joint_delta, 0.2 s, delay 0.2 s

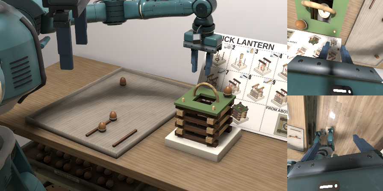R joints 158 55 -114 102 -45 115 -130, 312 -279 507, 0 0 -100, 0 -100 0, 110. L joints 81 47 -71 68 79 -99 -99, 560 365 202, -1 1 -100, -88 47 1, 36. Torso joints 443. Base. Camera 500 -1050 799, -8 89 -44, 100 8 -1

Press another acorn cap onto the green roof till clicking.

R500501500502499499501500 L421673518645526545467500 B500500500
